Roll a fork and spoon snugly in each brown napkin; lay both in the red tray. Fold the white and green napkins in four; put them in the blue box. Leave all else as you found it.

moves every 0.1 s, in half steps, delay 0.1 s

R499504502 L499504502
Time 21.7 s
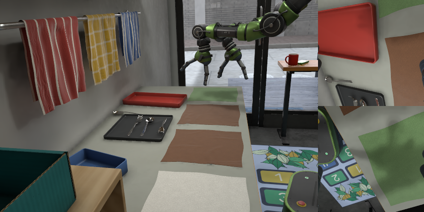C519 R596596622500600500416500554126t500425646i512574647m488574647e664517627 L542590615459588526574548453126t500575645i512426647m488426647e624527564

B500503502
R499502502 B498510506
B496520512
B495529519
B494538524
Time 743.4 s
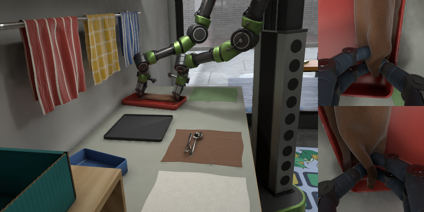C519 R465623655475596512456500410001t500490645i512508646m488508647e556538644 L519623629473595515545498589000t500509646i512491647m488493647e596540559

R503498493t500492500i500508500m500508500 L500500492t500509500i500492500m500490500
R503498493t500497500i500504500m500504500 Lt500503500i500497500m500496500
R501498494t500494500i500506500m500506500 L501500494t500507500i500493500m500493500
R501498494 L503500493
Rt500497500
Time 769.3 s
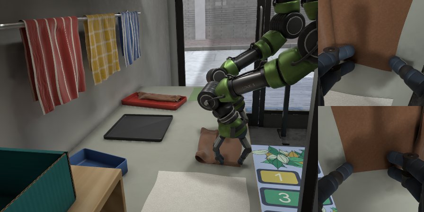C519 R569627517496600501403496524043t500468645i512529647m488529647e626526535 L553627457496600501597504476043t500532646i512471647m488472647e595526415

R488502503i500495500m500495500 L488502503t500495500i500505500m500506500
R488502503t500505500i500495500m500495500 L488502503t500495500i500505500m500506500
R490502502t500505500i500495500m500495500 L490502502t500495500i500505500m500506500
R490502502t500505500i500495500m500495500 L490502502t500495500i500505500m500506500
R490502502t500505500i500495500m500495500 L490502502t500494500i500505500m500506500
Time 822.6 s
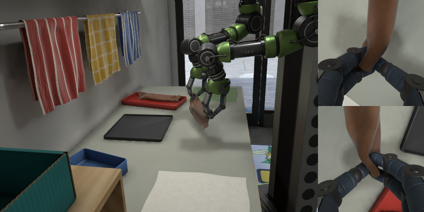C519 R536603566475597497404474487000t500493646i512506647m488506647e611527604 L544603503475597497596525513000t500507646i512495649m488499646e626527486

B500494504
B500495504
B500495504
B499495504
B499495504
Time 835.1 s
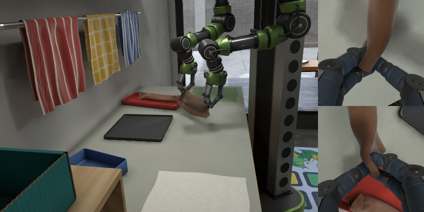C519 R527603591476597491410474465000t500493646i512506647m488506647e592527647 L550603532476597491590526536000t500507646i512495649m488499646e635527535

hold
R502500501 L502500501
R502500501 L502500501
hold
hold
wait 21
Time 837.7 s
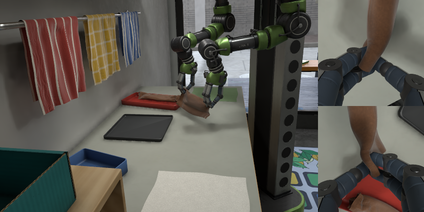C519 R527603591476597491410474465000t500493646i512506647m488506647e592527647 L550603532476597491590526536000t500507646i512495649m488499646e635527535

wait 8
R499494504503498503500 L501492506500498502500
R494486508504496507500 L501486512503496503500
R490478511506494509500 L500480516503496505500
R489478515506494509500 L501480520503496505500
R483484525506492507500 L498484533505494505500
R476492537505490505500 L495492548507490503500
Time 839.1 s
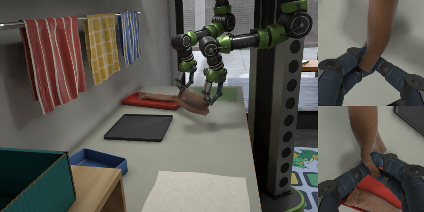C519 R525600593472596492412472462000t500493646i512506647m488506647e592527647 L549600534474596492589527538000t500507646i512495649m488499646e637526535

R470498546505488505500 L491498560509488502500
R466500549505488505500 L491500566509488502500
R467500551507488504500 L489500566509488502500
R467500551507486504500 L491500568511488502500
R467500551507486504500 L491500568510486500500
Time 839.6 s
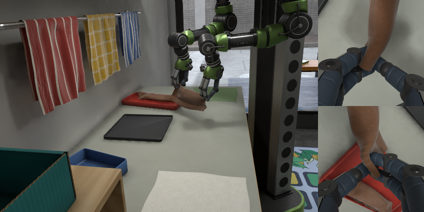C519 R518599601470595494416471454000t500493646i512506647m488506647e594526647 L547599546473596495585526546000t500507646i512495649m488499646e636527533

R466502549505486505500 L491500568510486500500
R466502549507488504500 L491500568511488502500
R467500551507488504500 L491500566511488502500
R467500551508488506500 L491500566511488502500
R467500551508486506500 L491500566511488502500
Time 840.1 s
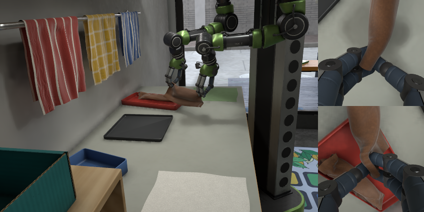C519 R512599611468595494422471445000t500494646i512506647m488506647e595526645 L545599558473596498580524555000t500507646i512495649m488499646e633527532

R467500551507486504500 L491502566509488502500
R467500551507486504500 L491500566509486502500
R466500549505488505500 L491500568511486502500
R468502549505488505500 L493500565511488502500
R466500549507488504500 L493500565511488502500
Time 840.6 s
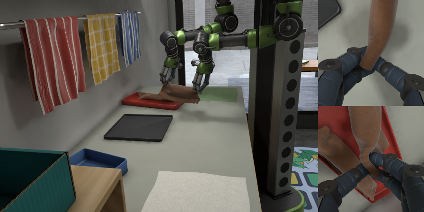C519 R503599622466594495429471436000t500494646i512506647m488506647e594527642 L542599573472596502574520564000t500507646i512495649m488499646e628527532

R467500551507486504500 L491500566511488502500
R464500548507488504500 L489502566511488502500
R464502546509488502500 L485502565513490501500
R463502542509488502500 L482502564513490501500
R462500540509488502500 L478500565513490501500
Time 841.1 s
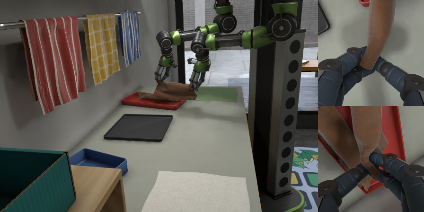C519 R496599632464593496436472429000t500494646i512506647m488506647e591527640 L540599587471595506568516572000t500506646i512495649m488499646e624528534

R460500540509488502500 L480502564513490501500
R462500540509488502500 L480500564515490503500
R463500542509488502500 L480502564515490503500
R463502542509488502500 L480500564515490503500
R462502540509488502500 L480502564513490501500
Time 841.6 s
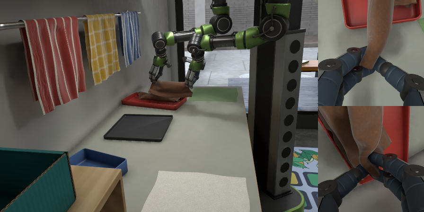C519 R487599641463593498443476422000t500494646i512506647m488506647e586528638 L535599600469594513562510578000t500506646i512495649m488499646e617528537

R460500540509488502500 L480500564513490501500
R462500540509488502500 L480502562513490501500
R462500540509488502500 L480500562513490503500
R462500540509488502500 L480502564513490503500
R462500540508490500500 L482500564513490503500
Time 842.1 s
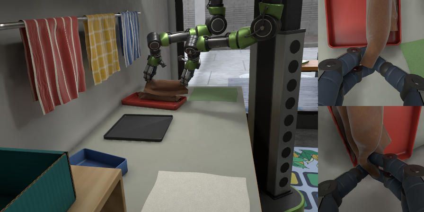C519 R478599649463593500450480415000t500494646i512506647m488506647e579528638 L530599614467593519556503583000t500506646i512495649m488499646e611527542

R462500540509490502500 L482500564515490501500
R462500540509488502500 L482500562515490501500
R462500540509488502500 L480500562515490503500
R464502539508488500500 L483504559513490503500
R476508528508492500500 L490510544509494502500
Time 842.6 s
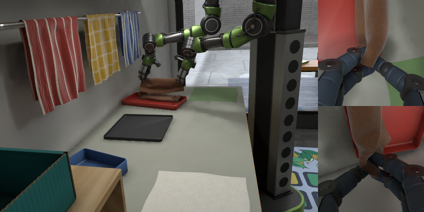C519 R470599658462593502458485411000t500494646i512506647m488506647e572527638 L525599628465590525550495587000t500506646i512495649m488499646e605525548

R490516517508498498500 L497518523506498499500
R499524506508502498500 L502524510
R504526501508502498500 L505526503503502497500
R504526501508502498500 L506526501503502497500
R504526501508502498500 L506526501503502497500
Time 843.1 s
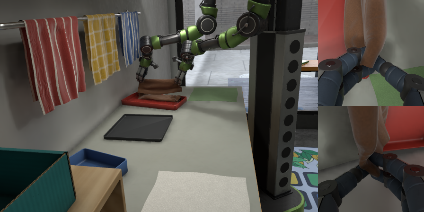C519 R467603662463593506460490409000t500494646i512506647m488506647e567527638 L523603634465589528548491587000t500506646i512495649m488499646e600524552

L506518501
hold
hold
hold
hold
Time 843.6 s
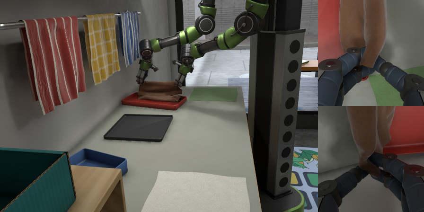C519 R467606662465593510459494409000t500494646i512506647m488506647e566526638 L523606634466589530548489587000t500506646i512495649m488499646e599523553

hold
hold
hold
R502500501 L504500499
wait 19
R500506490504502499500 L500504490501502498500
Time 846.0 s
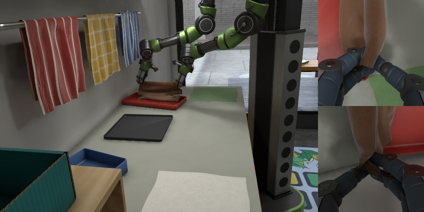C519 R467606662465593510459494409000t500494646i512506647m488506647e565526638 L523606634466589530548489587000t500506646i512495649m488499646e599523553

R495512481505504497500 L495510481
R492516473509504496500 L492516475503502495500
R489516472509504496500 L489518472503502495500
R491516469507504496500 L489518470
R488514468 L488516468500500498500
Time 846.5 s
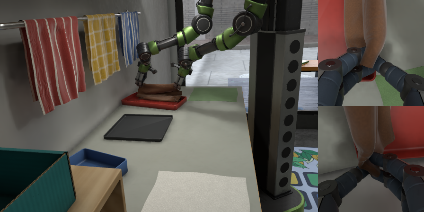C519 R465609658467593515457499410000t500494646i512506647m488506647e561526637 L521609630469590532549486586000t500506646i512495649m488499646e597523553

R490514467 L490514467
R488514468502500500500 L490514467498500499500
R490514467 L490514467498500499500
R488514468502500500500 L488514468
R489514470500500500500 L488514468496498501500
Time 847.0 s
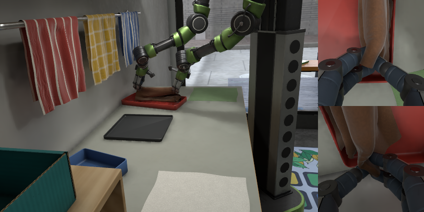C519 R462612652468593517456501410000t500494646i512506647m488506647e554524635 L519612625470590531549486586000t500506646i512495649m488499646e594522552

R489516472 L491516471494498501500
R492516473496498501500 L492516473494498501500
R494514475 L494516473494498499500
R494514477497498503500 L492514475494498501500
R493514477497498503500 L492514475492498502500
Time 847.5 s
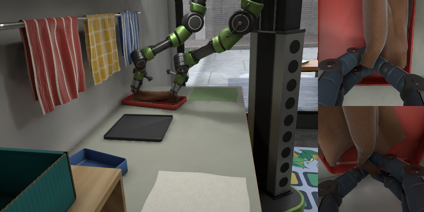C519 R459616646468593516456500410000t500494646i512506647m488506647e549522633 L515616618470591528548489587000t500506646i512495649m488499646e592521552

R493514479497498503500 L493514477492496502500
R495512481495498503500 L495514479492496500500
R498512484494498501500 L498514482492496500500
R497510486494498501500 L498510484492496502500
L500506490494498501500
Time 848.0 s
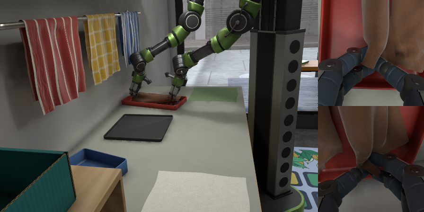C519 R457619641466593512457497410000t500494646i512506647m488506647e545520632 L513619614469592522546494589000t500506646i512495649m488499646e589520552

R503500495 L503502493
hold
hold
hold
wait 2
L508498498
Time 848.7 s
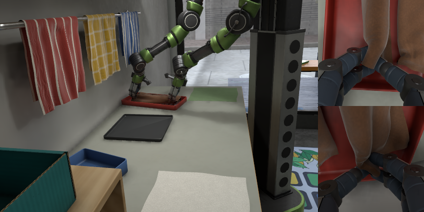C519 R456620641466593511458495409000t500494646i512506647m488506647e543520631 L512620613468593520545496589000t500506646i512495649m488499646e589520553

hold
hold
hold
hold
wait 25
R506482501499500502500 L506484499
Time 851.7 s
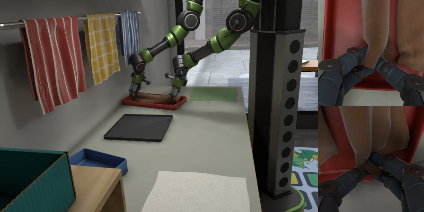C519 R456620641466593511458496409000t500494646i512506647m488506647e543520631 L513620613468593520545496589000t500506646i512495649m488499646e589520553

R507468503 L506468501
R507456504 L507456503502500501500
R507450504 L509454502
R507450504498498500500 L507452504
R508452506 L508452506502502501500
